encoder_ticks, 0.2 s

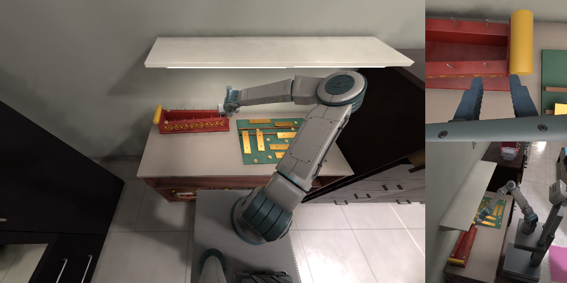R joints 43 56 70 116 82 -44 72, 616 79 171, 50 8 -86, 17 -99 0, 32. Torso joints 535. Base. Camera -5 151 775, 57 0 -82, 1 -100 0
2533,2684,2840,3371,2977,1543,2865,32,535,0,0,2048

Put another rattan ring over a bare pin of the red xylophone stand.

2627,2668,2846,3415,2970,1571,2840,32,536,0,0,2048
